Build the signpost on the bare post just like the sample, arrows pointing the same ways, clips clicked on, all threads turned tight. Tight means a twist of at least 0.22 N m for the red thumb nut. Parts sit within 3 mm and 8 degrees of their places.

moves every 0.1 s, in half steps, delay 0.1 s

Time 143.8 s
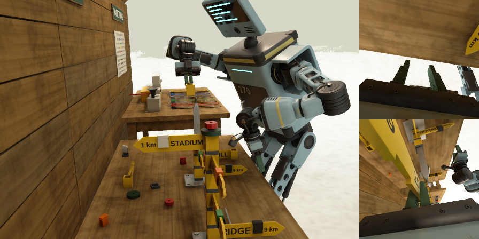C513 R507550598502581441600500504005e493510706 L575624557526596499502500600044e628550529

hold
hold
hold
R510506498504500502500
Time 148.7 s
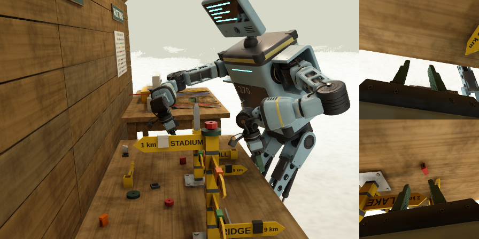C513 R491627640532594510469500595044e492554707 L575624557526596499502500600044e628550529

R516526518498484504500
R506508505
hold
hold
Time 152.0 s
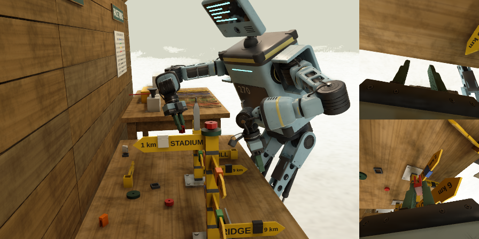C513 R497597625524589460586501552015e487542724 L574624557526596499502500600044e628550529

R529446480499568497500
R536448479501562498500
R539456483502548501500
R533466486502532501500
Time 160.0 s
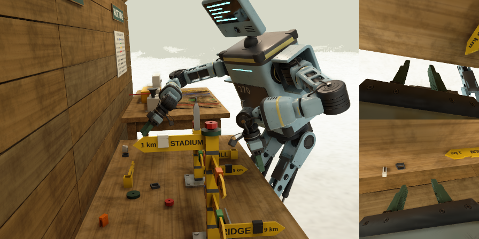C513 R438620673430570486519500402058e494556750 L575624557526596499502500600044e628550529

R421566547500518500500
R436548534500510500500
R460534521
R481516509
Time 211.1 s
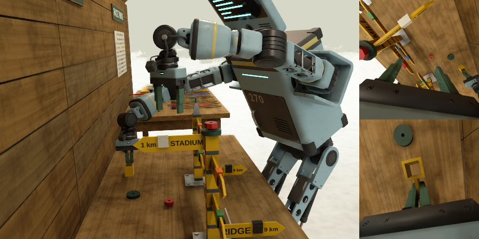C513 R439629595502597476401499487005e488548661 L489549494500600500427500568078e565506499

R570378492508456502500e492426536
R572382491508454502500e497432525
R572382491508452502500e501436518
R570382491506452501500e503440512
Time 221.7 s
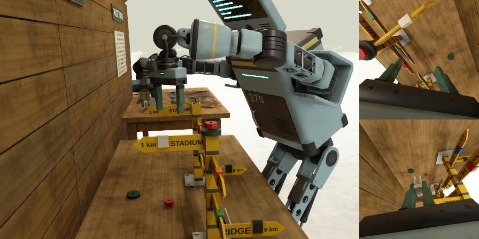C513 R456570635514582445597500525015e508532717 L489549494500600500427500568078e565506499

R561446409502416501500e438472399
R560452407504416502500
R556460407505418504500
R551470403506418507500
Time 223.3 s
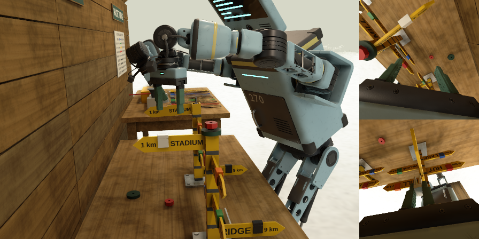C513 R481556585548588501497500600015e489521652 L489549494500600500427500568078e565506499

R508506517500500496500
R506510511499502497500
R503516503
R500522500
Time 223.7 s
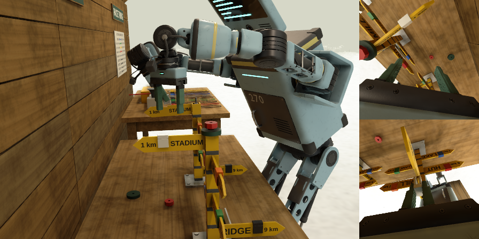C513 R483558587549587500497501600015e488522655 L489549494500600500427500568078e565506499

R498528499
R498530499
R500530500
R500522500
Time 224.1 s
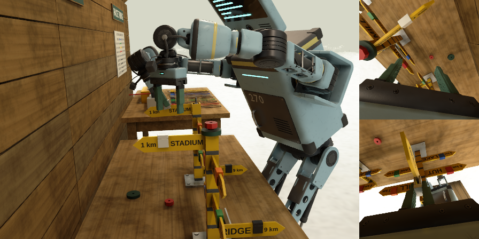C513 R483564587549587501497501600015e488525656 L489549494500600500427500568078e565506499

R500514500
R500508500
hold
hold
R496502500
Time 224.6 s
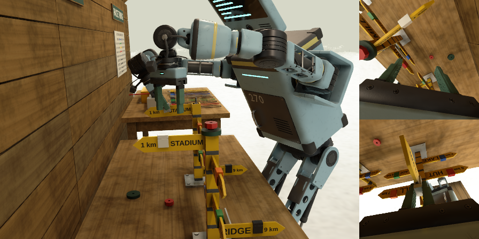C513 R483567587549587500497501600015e487527656 L489549494500600500427500568078e565506499

R491500500
R489500499
R489500499500500504500e501490498
R494502499500500515500e501482507
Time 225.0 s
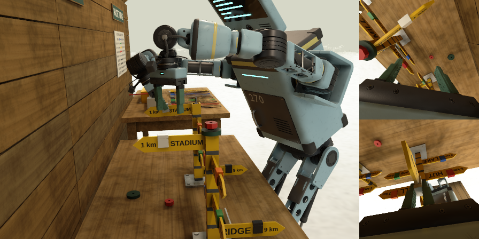C513 R481567587548588501497501600015e487526655 L489549494500600500427500568078e565506499

R497502501499500522500
R500504500499500522500
R500508500499500517500
R502516501
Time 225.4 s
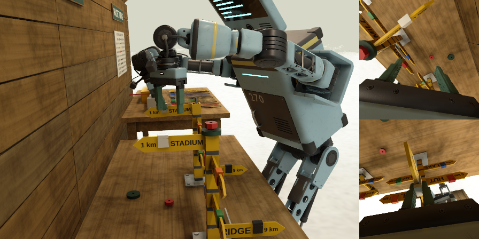C513 R480567587535594500497501600015e488523658 L489549494500600500427500568078e565506499

R502524501
R504532500
R504540500
R504546500
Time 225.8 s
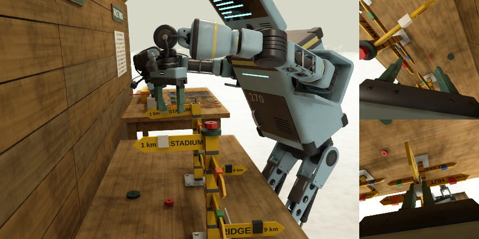C513 R480568587535594499497502600015e488524659 L489549494500600500427500568078e565506499

R504550500
R504548502503500503500
R504542502
R504526502
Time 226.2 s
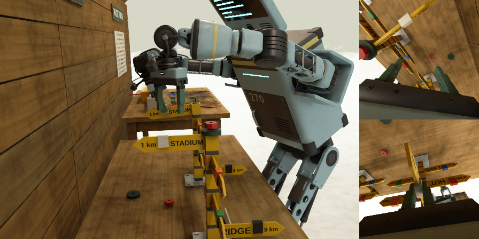C513 R480570587534594499497502600015e487525659 L490549494500600500427500568078e565506499

R504510502
R504496502e501490503
R504486502
R502482501
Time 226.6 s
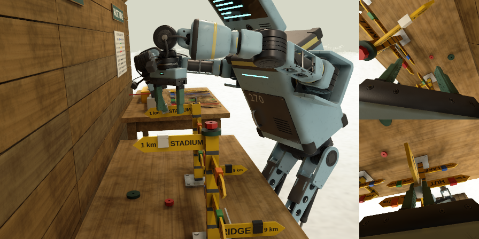C513 R480568587533594500497501600015e488524659 L489549494500600500427500568078e565506499

R503484499
R503490499
R503496499
R500500500
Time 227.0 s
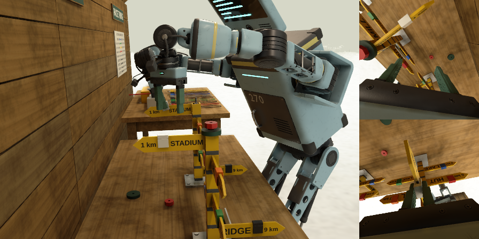C513 R480566587533594500497501600015e488523659 L489548494500600500427500568078e565506499

R496500500
hold
hold
R500502500
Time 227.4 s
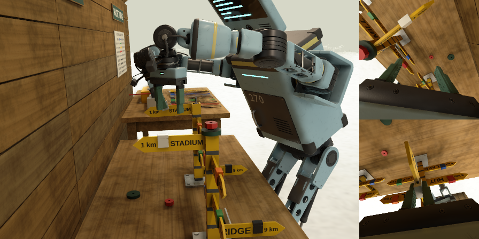C513 R480566587534594500497501600015e488523659 L489549494500600500427500568078e565506499

hold
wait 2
R500486500
R500472500
R500462500
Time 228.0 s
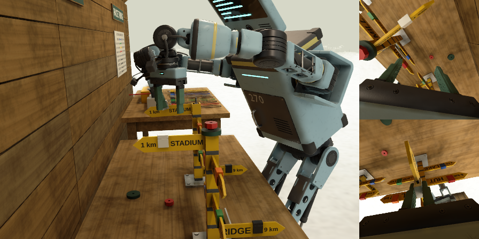C513 R480564587534594500497501600015e488522659 L489549494500600500427500568078e565506499

R500464500501498498500
R503468495502498492500
R505476489502500486500
R504488486502500481500
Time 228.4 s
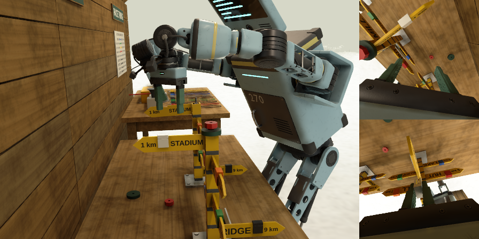C513 R480556586539592501497501600015e489519655 L489549494500600500427500568078e565506499

R504496486502498481500e503500469
R504500491501498487500e503498479
Re500500491
hold
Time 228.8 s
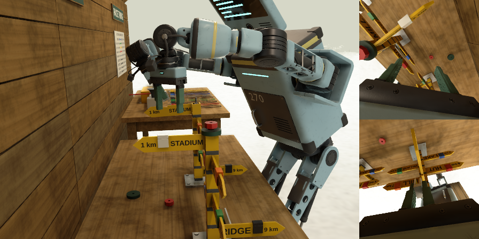C513 R481555584547588502496500600015e489519651 L489549494500600500427500568078e565505499

hold
hold
hold
R497508505498500510500
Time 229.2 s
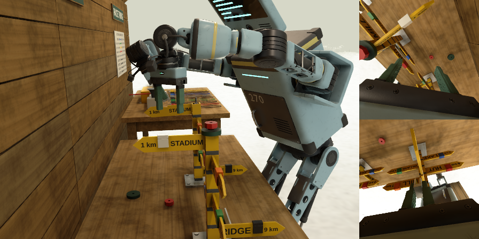C513 R481555584547588502496500600015e489520651 L489549494500600500427500568078e565506499

R495516511496500522500
R495518515496500527500
R496518514495500524500
R497518507498500514500
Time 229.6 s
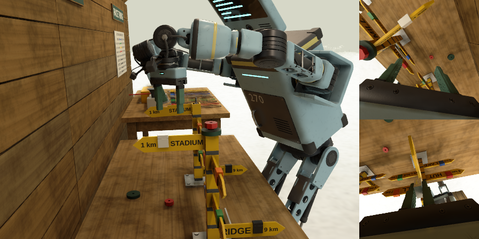C513 R480559587531595500495502600015e488519658 L489549494500600500427500568078e565506499

R499518502
R500524500
R500530500
R500530500e499508506
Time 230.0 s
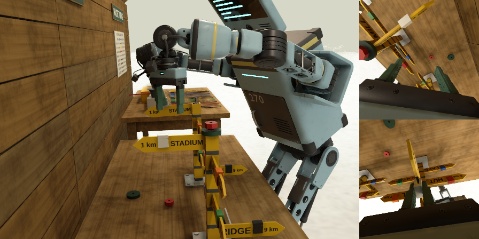C513 R480564587529596500496502600015e488522659 L489549494500600500427500568078e565506499

R500528500
R500520500
R500518500
hold
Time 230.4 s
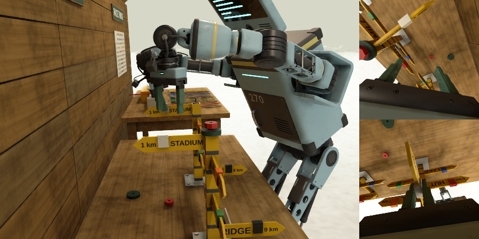C513 R480568587529596500495502600015e488523660 L489549494500600500427500568078e565506499

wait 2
R498502499
R497500501499500497500
R496500500500500500500
R493500501500500504500
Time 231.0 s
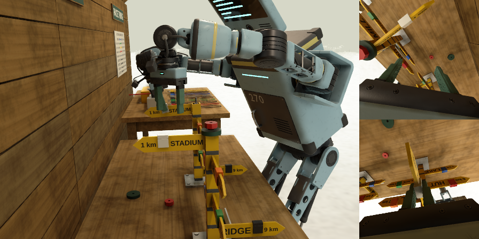C513 R480568587530595499496502600015e488523660 L489549494500600500427500568078e565506499

R496502500499500513500
R494502499499500522500
R496504500499500522500
R496506500499500517500
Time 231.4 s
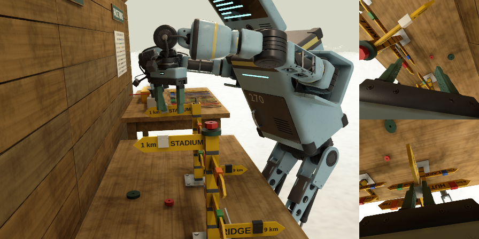C513 R479569587521598499495502600015e488522661 L489549494500600500427500568078e565506499

R500512500498500508500
R502520501
R502528501
R502534501
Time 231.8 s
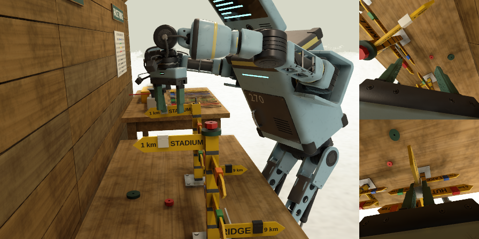C513 R479570587513599498495503600015e488522663 L489549494500600500427500568078e565506499

R502540501
R502544501e498510504
R502544501500500500500e498510504
R502540501e497518505
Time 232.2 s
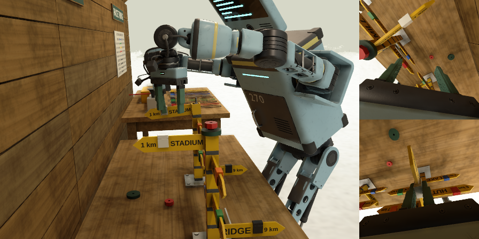C513 R478571587514599498495503600015e488521662 L490549494500600500427500568078e565506499

R502528501e497514501
R502512501
R502500501
R500490500
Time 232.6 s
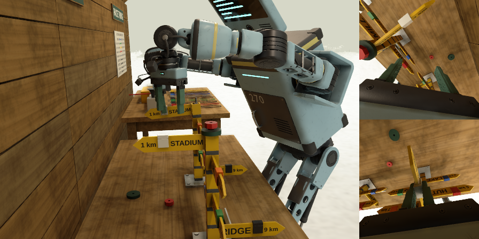C513 R478570587512599499495502600015e488521663 L489549494500600500427500568078e565506499

R502484501
R502482501
hold
R504496500
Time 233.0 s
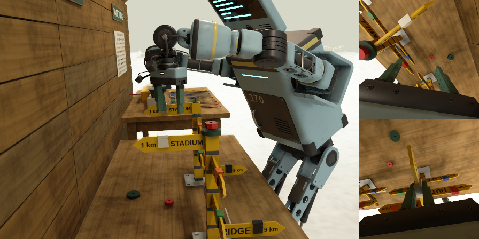C513 R479568587513599498495502600015e488520663 L489549494500600500427500568078e565506499

R503498499
R498498499
hold
hold
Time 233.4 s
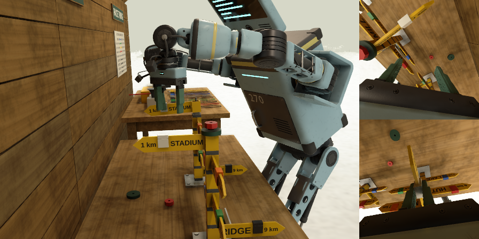C513 R478567587513599498495502600015e488520662 L489549494500600500427500568078e565506499

hold
R500496500
R502492501
R504492500
R504498500
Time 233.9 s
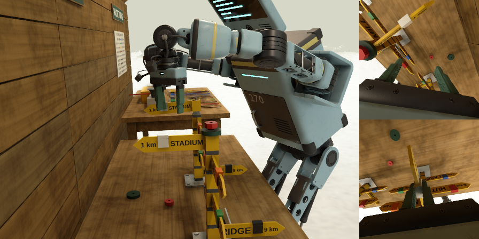C513 R479566587513599498495502600015e488520663 L489549494500600500427500568078e565506499

R503500499
R498500499
hold
hold
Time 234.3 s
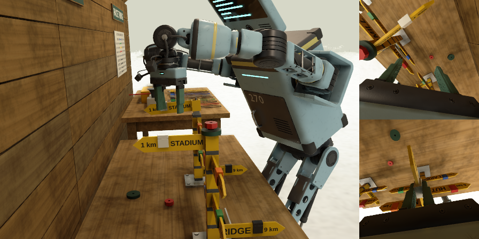C513 R478566587513599498495502600015e488520662 L489549494500600500427500568078e565506499

hold
R500500500500500504500
R502502501500500509500
R502508501
R500516500
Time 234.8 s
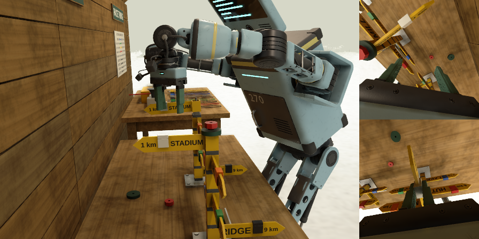C513 R479566587510599499495502600015e488519663 L489549494500600500427500568078e565506499

R500512500500500500500
R500504500
hold
hold
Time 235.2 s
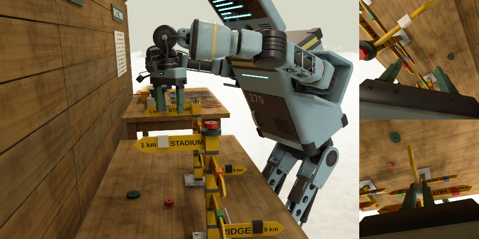C513 R479568587509600499495502600015e488520663 L489549494500600500427500568078e565506499

R500500500500500500513
hold
hold
hold
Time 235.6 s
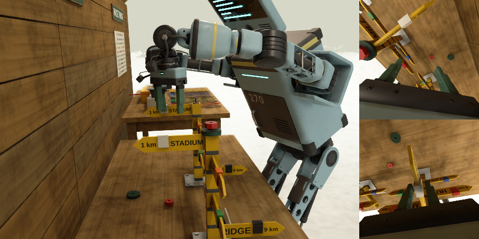C513 R479568587509600499495502600028e488520663 L489549494500600500427500568078e565506499

R496490500e502488496
R491470500
R485450500
R483436499
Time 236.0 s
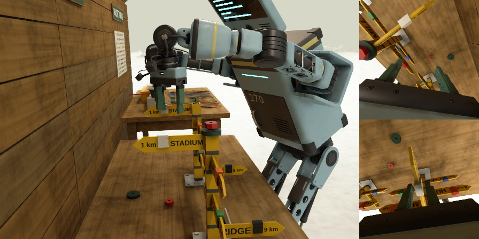C513 R477564587509600499495502600028e489517662 L489549494500600500427500568078e565506499

R487420499
R497406501e513452486
R502410501e515452487
R503432499e512466488
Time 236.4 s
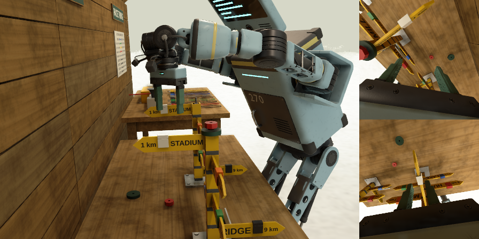C513 R475546587509600498495502600028e491508659 L489549494500600500427500568078e565506499

R500464500e508480493
R500486500e503492495
hold
hold
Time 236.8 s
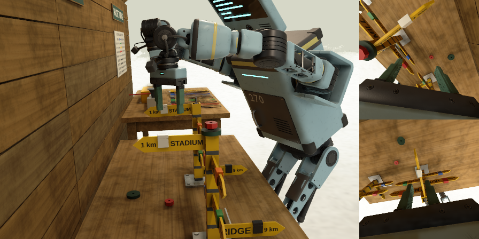C513 R475539587509600498495502600028e492506658 L489549494500600500427500568078e565506499

hold
B501501496
R500500500 B504505485
B508509468
B511514453
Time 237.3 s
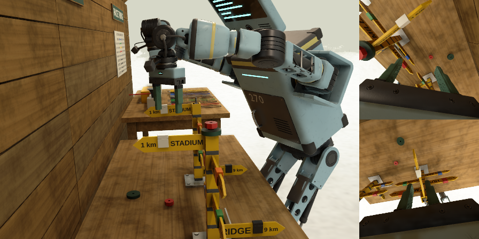C513 R475539590509600498498502600028e494506661 L486548497500600500429500570078e559506499

B514517441
B517519433
B518520430
B517520432
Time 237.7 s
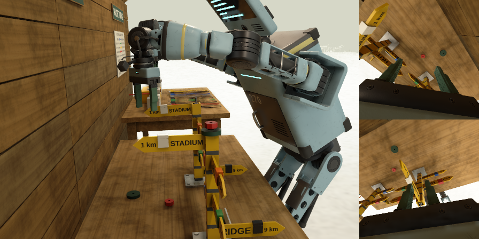C513 R470539605509600496516502599028e502506673 L464549512500600500442500582078e535506501

B516518437
B514515447
B510512459
B506507475
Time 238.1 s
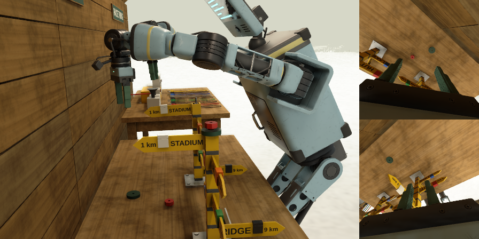C513 R468539621508600495533502594028e511506681 L445549530500600500458500591078e516506506

hold
hold
hold
hold
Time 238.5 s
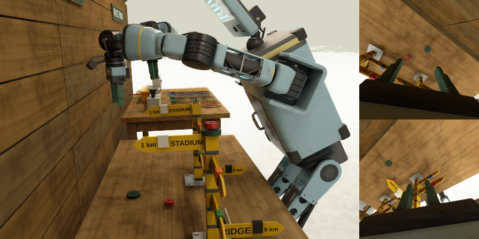C513 R468539624508600495536502593028e512506682 L443549533500600500460500592078e514506507

hold
hold
hold
L502520510
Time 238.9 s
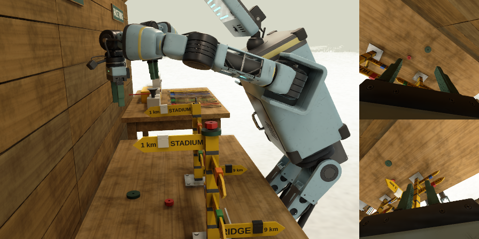C513 R468539624508600495536502593028e512506682 L443549533500600500460500592078e514506507

L504546520
L508576530
L510594540
L512610545e491538496
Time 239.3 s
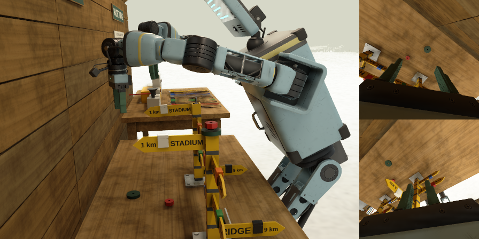C513 R468539624508600495536502593028e512506682 L444560538500600500460500592078e512512505

L511614547e489540506
L510616546499506506500e489540506
L509620544496512514500
L506614540492518523500
